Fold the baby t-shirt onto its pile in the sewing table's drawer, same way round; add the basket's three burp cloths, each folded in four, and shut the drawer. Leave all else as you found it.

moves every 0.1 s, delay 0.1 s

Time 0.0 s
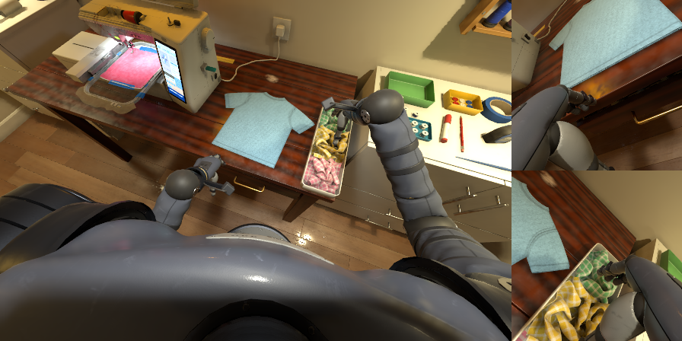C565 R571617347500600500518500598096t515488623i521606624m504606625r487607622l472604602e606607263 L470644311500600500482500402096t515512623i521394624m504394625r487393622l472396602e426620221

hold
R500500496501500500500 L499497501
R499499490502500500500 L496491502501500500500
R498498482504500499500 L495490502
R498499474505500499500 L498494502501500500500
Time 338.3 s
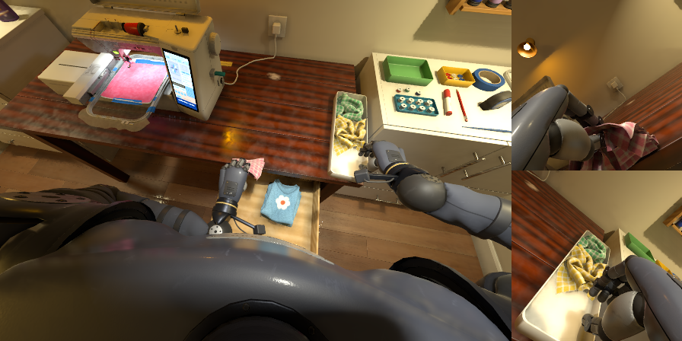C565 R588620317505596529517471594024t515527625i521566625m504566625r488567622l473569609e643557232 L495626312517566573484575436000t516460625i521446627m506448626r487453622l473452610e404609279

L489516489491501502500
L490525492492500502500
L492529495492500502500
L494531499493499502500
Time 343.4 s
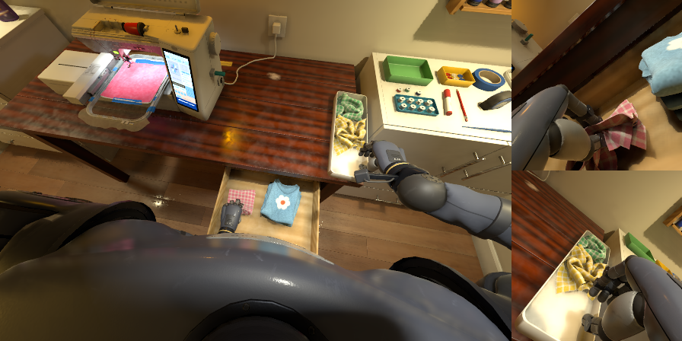C565 R588620317505596529517471594024t515527625i521566625m504566625r488567622l473569609e643557232 L487687295509585551485552416000t516460625i521446627m506448626r487453622l473452610e411618266

L501505504
L501506505499500500500
L501507506498500501500
L501507506498500501500
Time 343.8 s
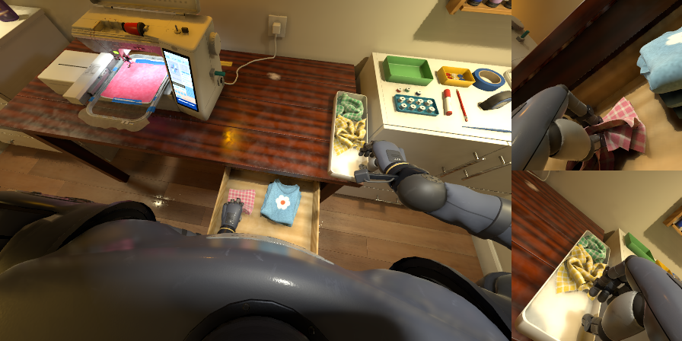C565 R588620317505596529517471594024t515527625i521566625m504566625r488567622l473569609e643557232 L487690297509586550485551415000t516460625i521446627m506448626r487453622l473452610e412618266

L501505505498500500500
L500504503498500500500
L500503503
hold
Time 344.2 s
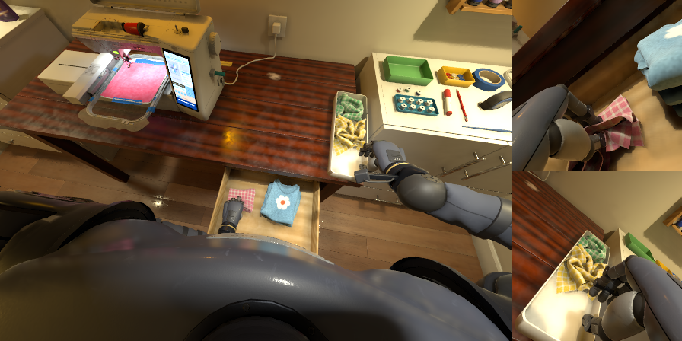C565 R588620317505596529517471594024t515527625i521566625m504566625r488567622l473569609e643557232 L488692298509588547485548414000t516460625i521446627m506448626r487453622l473452610e413618267

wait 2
Lt503465482i498523490m499511494r500498500l499498500
Lt501482492i499509496m499501497r500492500l499495500
Lt499504498i500494498m499489499r499484500l499484500
Lt499513499i500492498m499488499r500487500l500481500
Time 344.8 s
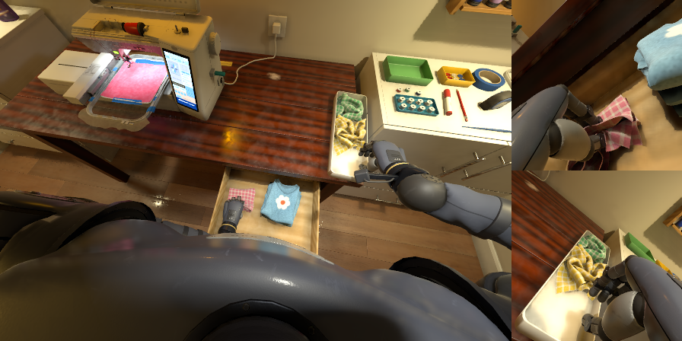C565 R588620317505596529517471594024t515527625i521566625m504566625r488567622l473569609e643557232 L488692299509588547484548414000t516460625i521445627m505447626r487450622l472450610e413618267

Lt499515500i500488498m499488499r501492499l501487500
Li500491500m500494500r501494500l501494499
Lt500503501i500496501
Lm500501501
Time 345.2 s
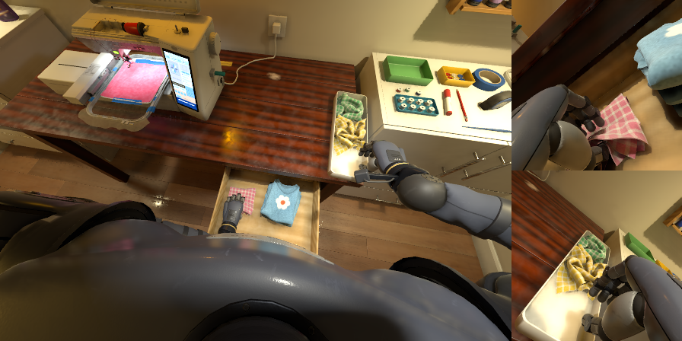C565 R588620317505596529517471594024t515527625i521566625m504566625r488567622l473569609e643557232 L488692299509588547484548414025t515473624i521434625m504433625r488436621l472432609e413618267

L500499500
Lt500499500
hold
L500499500
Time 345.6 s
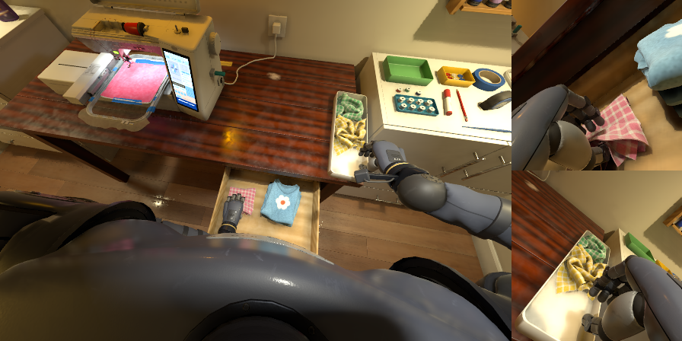C565 R588620317505596529517471594024t515527625i521566625m504566625r488567622l473569609e643557232 L488692299509588547484548414024t515473625i521433626m504434626r488434622l472431609e413618267

hold
hold
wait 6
L499500498
L499500496
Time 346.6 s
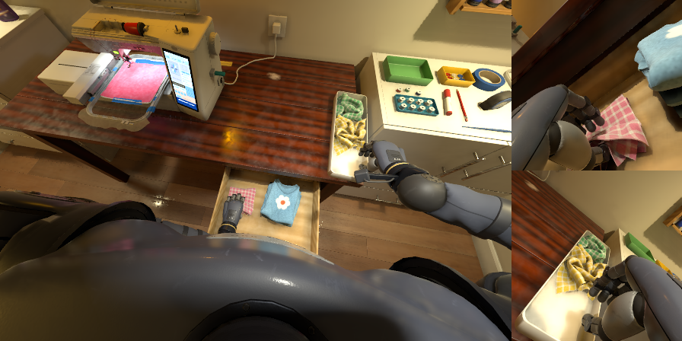C565 R588620317505596529517471594024t515527625i521566625m504566625r488567622l473569609e643557232 L488692299509588547484548414024t515473625i521433626m504434626r488434622l472431609e413618267

L499499494499500500500
L499499492
L498498490498500501500e498499500
L498497489
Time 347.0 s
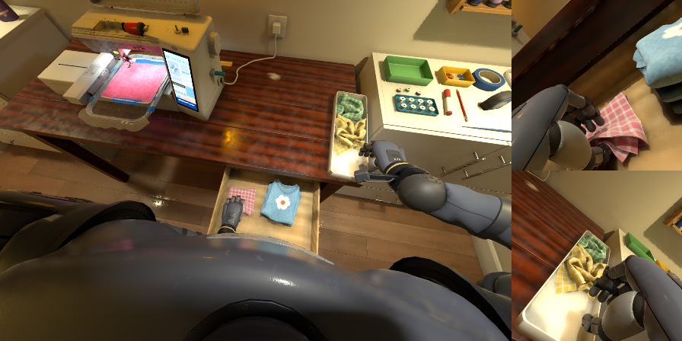C565 R588620317505596529517471594024t515527625i521566625m504566625r488567622l473569609e643557232 L487692296508588546484547413024t515473625i521433626m504434626r488434622l472431609e412618266

L498495489497500500500
L498494489495500500500
L498493492496500501500
L498494494497500501500
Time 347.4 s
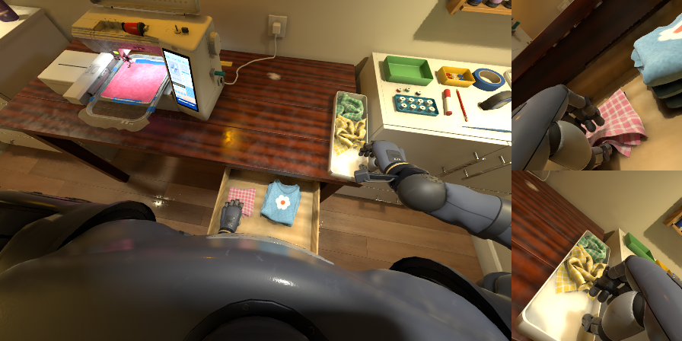C565 R588620317505596529517471594024t515527625i521566625m504566625r488567622l473569609e643557232 L486689291508591541484542411024t515473625i521433626m504434626r488434622l472431609e410617266

L499495496498500501500
L500496498498500500500
L500498499
hold
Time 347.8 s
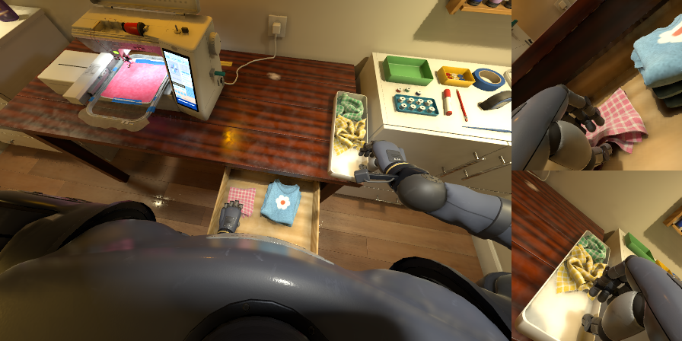C565 R588620317505596529517471594024t515527625i521566625m504566625r488567622l473569609e643557232 L486687289507592538484539409024t515473625i521433626m504434626r488434622l472431609e408616265

hold
L500494500499501501500
L499486501497502501500
L499479504495503501500
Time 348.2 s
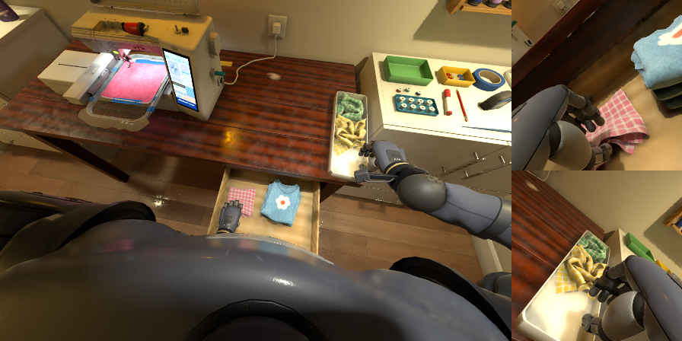C565 R588620317505596529517471594024t515527625i521566625m504566625r488567622l473569609e642557232 L486685289507593537482537409024t515473625i521433626m504434626r488434622l472431609e408616266

L499473506494504501500e485486514
L500466509492506502500e483482519
L501460511491508503500e482479520
L502459514492510503500e483477522
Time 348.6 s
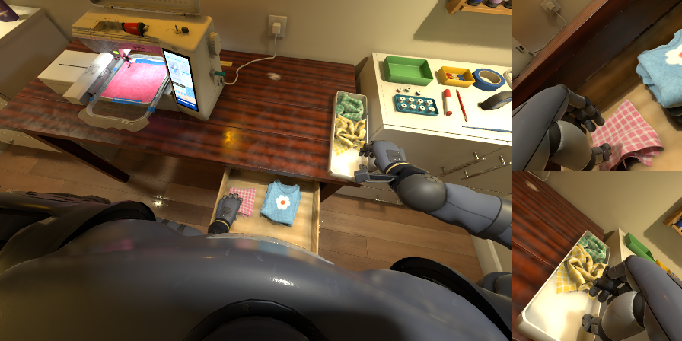C565 R588620317505596529517471594024t515527625i521566625m504566625r488567622l473569609e643557232 L486672292507596526474527407024t515473625i521433626m504434626r488434622l472431609e401610271

L503460517494512502500e485476524
L504461521495512502500
L504462523494512502500
L505464525494512503500
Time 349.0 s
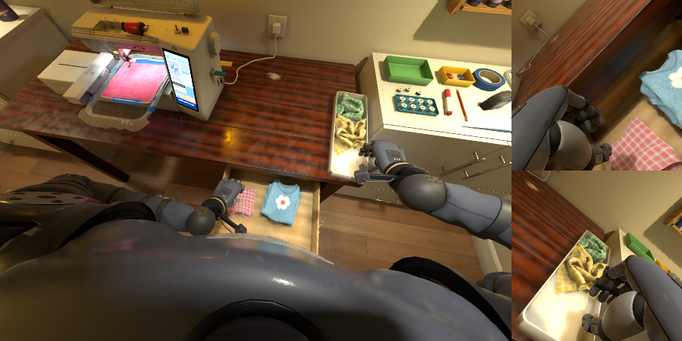C565 R588620317505596529517471594024t515527625i521566625m504566625r488567622l473569609e643557232 L487654299507599515457517411024t515473625i521433626m504434626r488434622l472431609e394599281

L505466526495512502500
L503467527498511501500e492469522
L500468529500509499500e491468517
L498470531501508498500e488468511
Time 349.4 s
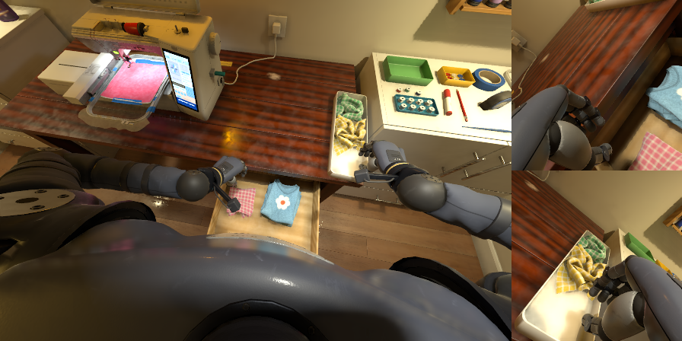C565 R588620317505596529517471594024t515527625i521566625m504566625r488567622l473569609e642557232 L488639311506599509442511419024t515473625i521433626m504434626r488434622l472431609e391587292

L496472531502508498500
L495477529502507499500
L495483524501506499500
L496487519501504499500
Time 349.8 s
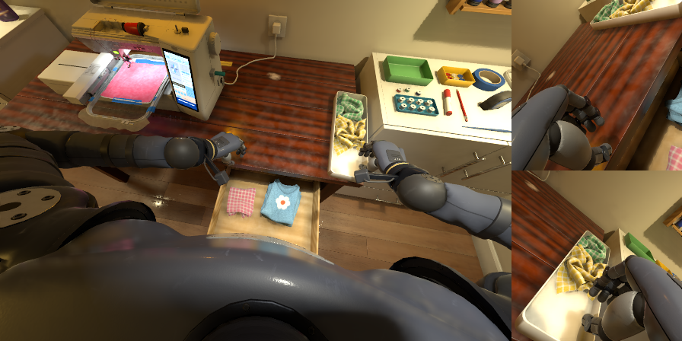C565 R588620317505596529517471594024t515527625i521566625m504566625r488567622l473569609e643557232 L487628324509599510433514427024t515473625i521433626m504434626r488434622l472431609e386574295

L497491513500503499500
L499496507
L500499503
hold
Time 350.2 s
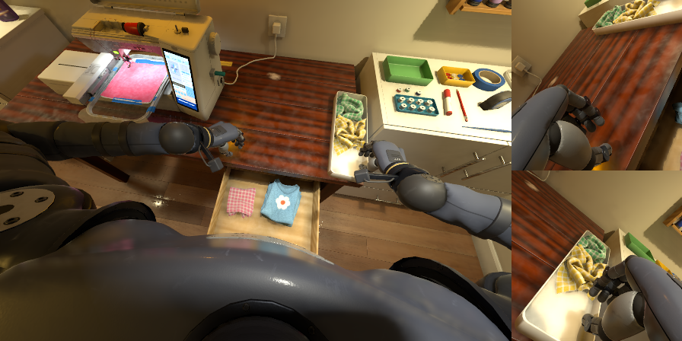C565 R588620317505596529517471594024t515527625i521566625m504566625r488567622l473569609e643557232 L486625329511599510431515429024t515473625i521433626m504434626r488434622l472431609e384569295

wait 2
Rt500496501i500506502m500497498r500499499
Rt500484502i498519503m501484486r500488492l501495499
Rt500471500i496529500m501479469r501474473l504481489
Rt500467498i495530496m501482461r502477458l506472471
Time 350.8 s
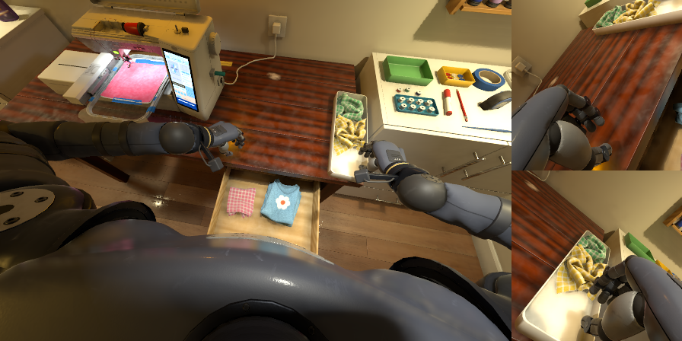C565 R588620317505596529517471594030t515522626i521575628m505560620r488563620l473567609e643557232 L486625329511599510431515429024t515473625i521433626m504434626r488434622l472431609e384569296

Rt500476497i496520496m501493469r501488456l505478461
Rm501499482l502490467
Rm501501492r501500492l500499481
Rm500501496r500500498
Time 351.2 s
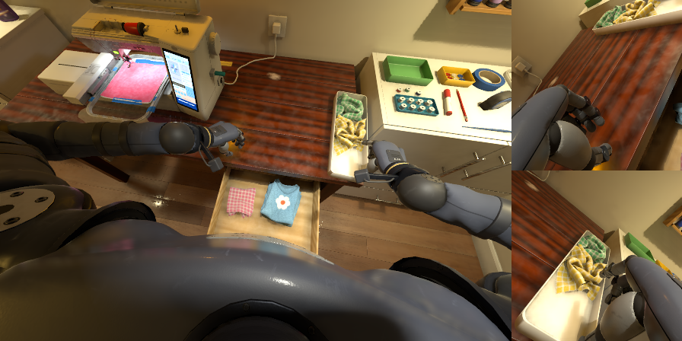C565 R588620317505596529517471594070t515489623i515605624m506543578r490539569l479538569e643557232 L486625329511599510431515429024t515473625i521433626m504434626r488434622l472431609e384569296

Rt500503501i500496501r500501498l500501496
R499500504t500512501i500488501
R499500508498500500500t500515501i500488500
R498501512496500501500t500512500i500492499
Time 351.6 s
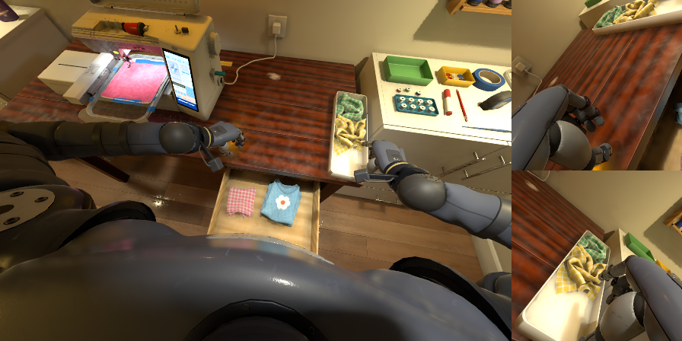C565 R588620318505596529517471594063t515493624i515597626m506544574r490540566l478539560e642557233 L486625329511599510431515429024t515473625i521433626m504434626r488434622l472431609e384569296

R498502516496500501500t500510500i500491500
R498503520495501501500t500513500i500487500
R497505522493501501500t500513500i500488500
R497507523492501501500t500511500i500489500
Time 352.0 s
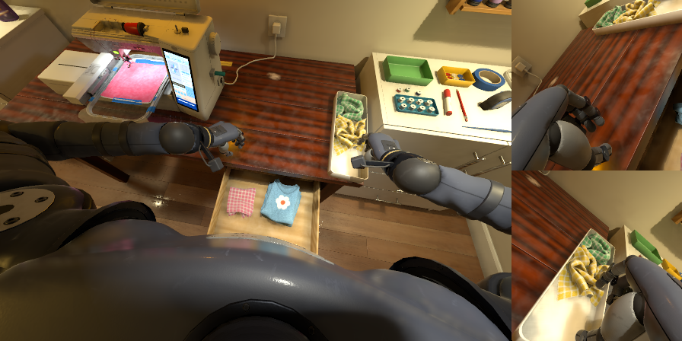C565 R587621325504597522518478596039t515509625i515583626m506544574r490540566l478539560e642560240 L486625329511599510431515429024t515473625i521433626m504434626r488434622l472431609e384569296

R497508523492502501500t500509500i500495500
R497510522493502502500t500508500i500495500
R498513520494501502500t500501499i500495499e493504523
R498516518495501501500t501512497i501482496m500500498r500500498l501500498
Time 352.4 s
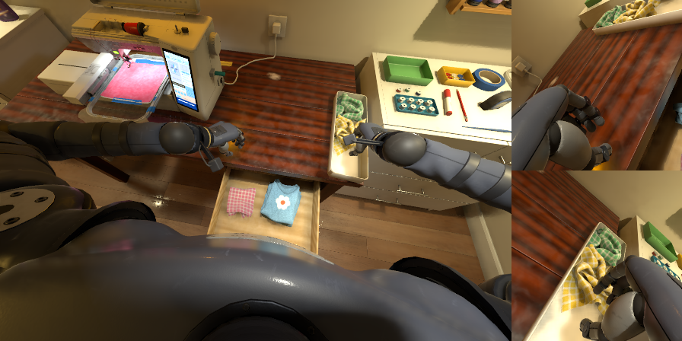C565 R585625334502599510521490597021t515522625i516573626m506544574r490540566l478539560e639564252 L486625329511599510431515429024t515473625i521433626m504434626r488434622l472431609e384569295

R498517515495501501500t500503499i500496499m501500500r500500499l501500500
R499517511496501501500t501514497i501489497m500500498r500500498l500500499
R500514509497500501500t499496502i499507502m500500501r500500501l500500501
R500511506498500500500
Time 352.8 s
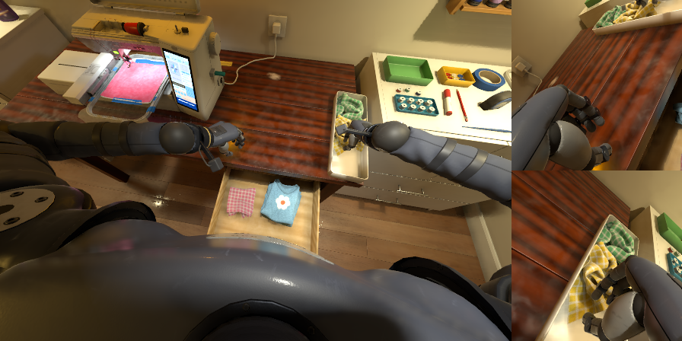C565 R585633341500600502522498597008t516530623i516562623m507544573r490540565l479539559e635566260 L486625329511599510431515429024t515473625i521433626m504434626r488434622l472431609e384569295

R500508504
Rt500497500
R500501500
hold
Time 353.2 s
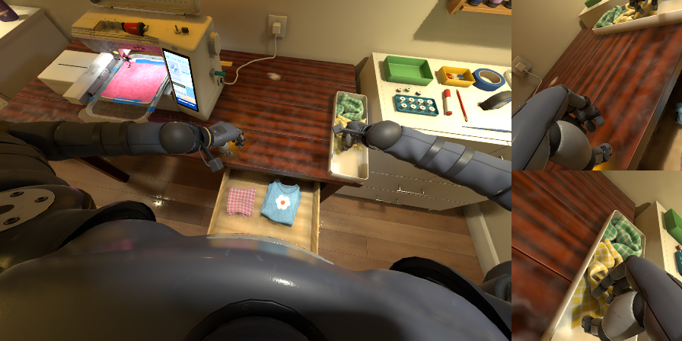C565 R585636343500600500522500597016t515525625i515568625m506544574r490540566l479539560e634568262 L486625329511599510431515429024t515473625i521433626m504434626r488434622l472431609e384569295

hold
hold
R500502500
R500504500
R499506500
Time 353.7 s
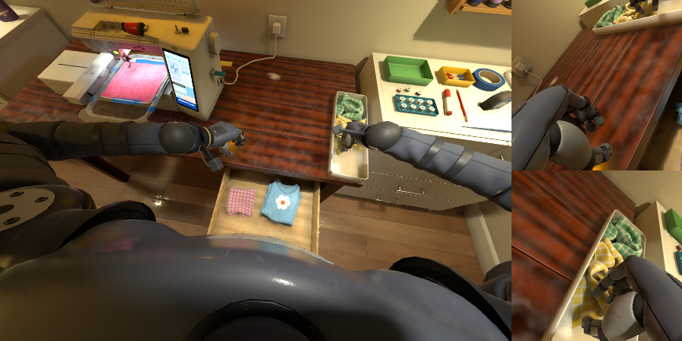C565 R585637343500600500522500597016t515525624i515568625m506544574r490540566l479539560e634568262 L486625329511599510431515429024t515473625i521433626m504434626r488434622l472431609e384569296

R499507500
R500509500501500500500
R501511500502500500500
R500511500
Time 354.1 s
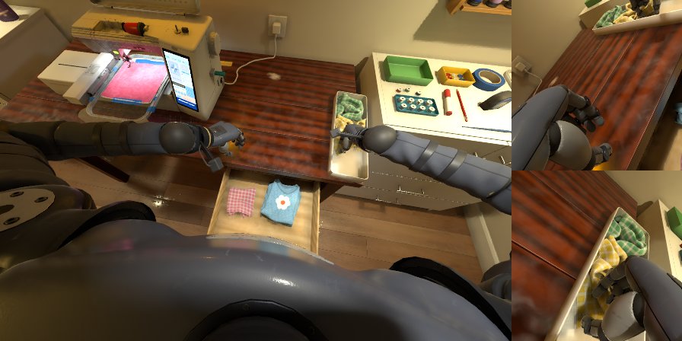C565 R584641343500600501522499598016t515525624i515568625m506544574r490540566l479539560e634570262 L486625329511599510431515429024t515473625i521433626m504434626r488434622l472431609e384569296

R500509500
R500506500501500500500
R500504500
R500505499
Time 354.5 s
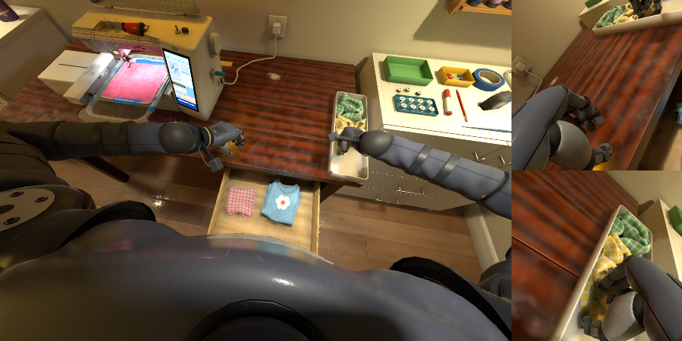C565 R584643343500600503522497597016t514525624i515568625m506544574r490540566l479539560e633572262 L486625329511599510431515429024t515473625i521433626m504434626r488434622l472431609e384569296

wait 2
R501504500t501503501i500496500
R501503500t501504501i500495500
Rt501505500i500495500
R501503500t501506500i500495500
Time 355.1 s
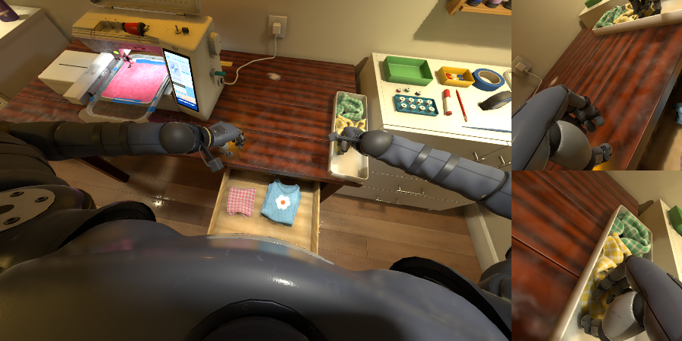C565 R584643343500600503522497597013t514526625i515565625m506544574r490540566l479539560e633572262 L486625329511599510431515429024t515473625i521433626m504434626r488434622l472431609e384569296

Rt500506500i500495500
Ri500495500
Rt500505500i501495500 L500500500
Rt501505500i501495500
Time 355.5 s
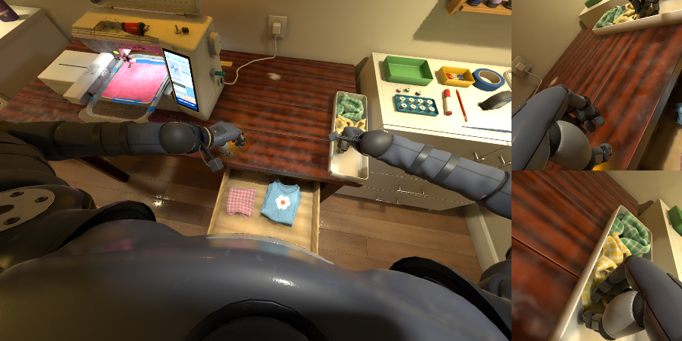C565 R584643343500600503522497597004t515532625i516559626m506544574r490540566l479539560e633572262 L486625329511599510431515429024t515473625i521433626m504434626r488434622l472431609e384569296

Rt501506500i501494500
Rt500506500i500494500
Rt500506500i500494499
Rt500506500i501493498
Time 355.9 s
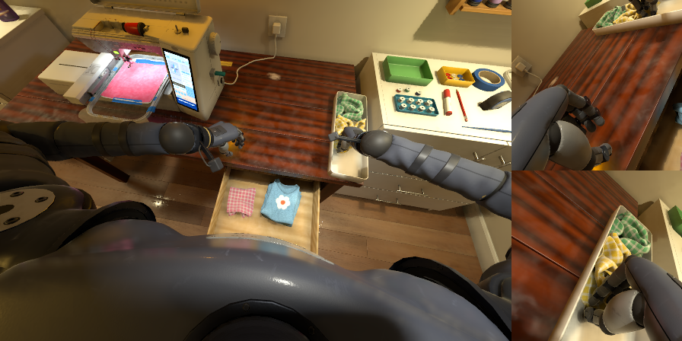C565 R584643343500600503522497597000t515538625i516554626m506544574r490540566l479539560e633572262 L486625329511599510431515429024t515473625i521433626m504434626r488434622l472431609e384569296

Rt500507500
hold
Rt501509497i501493498
R501503499t503525490i505477490m500500498r500500498l500500498
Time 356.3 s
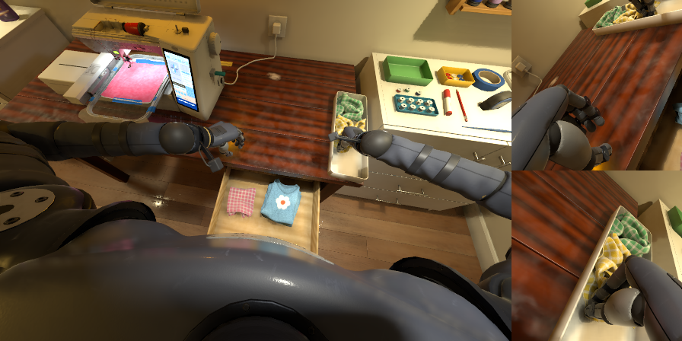C565 R584643343500600503522497597000t514541626i517552626m506544574r490540566l479539560e633572262 L486625329511599510431515429024t515473625i521433626m504434626r488434622l472431609e384569296

R501499499t505537481i508465480m500500497r500500497
R501493500t506543478i509462475m500500497r500500497l501500497
R501483501m500500497r500500497e503489501
R501476500i508464476m500500497r500500497l501501498
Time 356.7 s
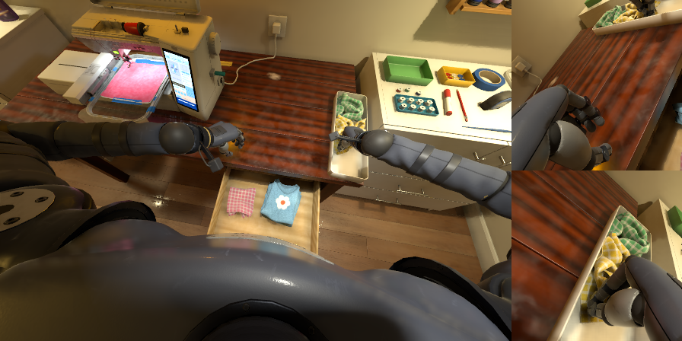C565 R584642343500600503522497597000t510543625i517548625m506544571r490540563l479539557e633571261 L486625329511599510431515429024t515473625i521433626m504434626r488434622l472431609e384569295

R501470500503499499500i506477483m500500497r500500497l500500498
R502465501507497498500t512532482i505478484m500500497r500500497l500500498
R503463502508495498500t507491503i497514506m500499498r500501499l500501498
R502463502508495499500t508490503m500497500r500501502l500500501
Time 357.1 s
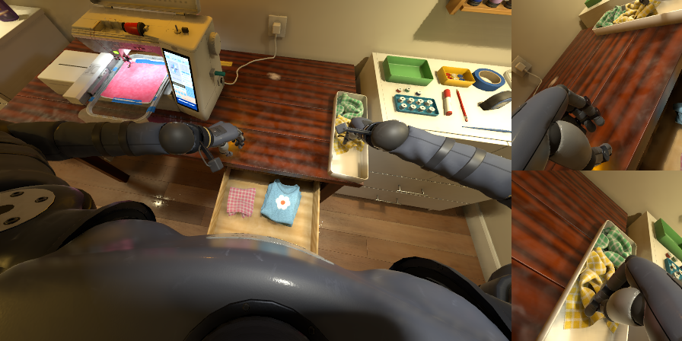C565 R585629343502600508520492598000t507553621i519537620m506547569r490540560l479540555e636565259 L486625329511599510431515429024t515473625i521433626m504434626r488434622l472431609e384569295

R502464503509495499500t507491502i498511504m500496502r500501504l500499503
R502464504509495499500i499509503m500498504r500500504l500499504
R502468503507496499500m500499504r500500504l500500503
R501473503506496499500l500500502e504490492
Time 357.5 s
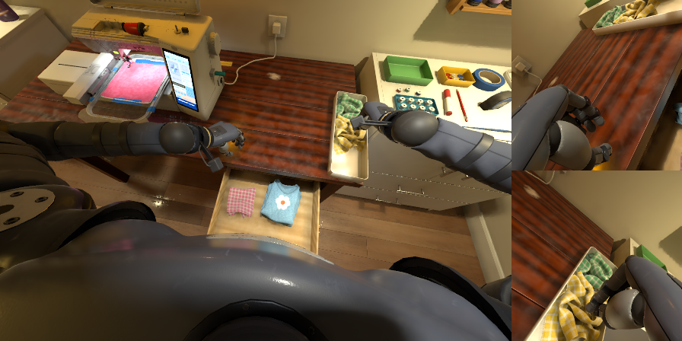C565 R586613345502598522512478597000t507548622i518542623m506543571r490541563l478539557e639560253 L486625329511599510431515429024t515473625i521433626m504434626r488434622l472431609e384569295

R501481502505497499500t506495502i499509503e503491494
R501487502503498500500i500509503m500500501l501500501
R501493501502499500500
hold
